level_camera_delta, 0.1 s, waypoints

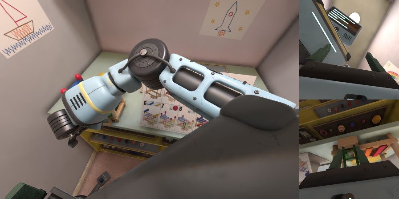R -228 490 292, 11 82 57, -98 0 20, 43. L -144 240 -12, 17 -98 10, -93 -13 35, 110. Base. Head -30 50. Camera 546, 0 77 64, 100 0 0

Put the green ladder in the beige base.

R500503499499501500490 L500500500499500500500 B500500500
